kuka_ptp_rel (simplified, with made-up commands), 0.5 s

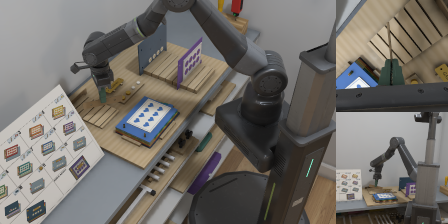R joints -60 52 70 9 58 -28, 385 487 897, -11 7 -99, 99 -12 -12, 2. Torso joints 474. Base. Camera -764 841 1961, 63 -35 -69, -49 -87 -1

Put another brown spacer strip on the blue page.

PTP_REL {A1 -2.70, A2 -9.65, A3 19.22, A4 8.77, A5 -13.21, A6 25.74}
GRIP(0.3)
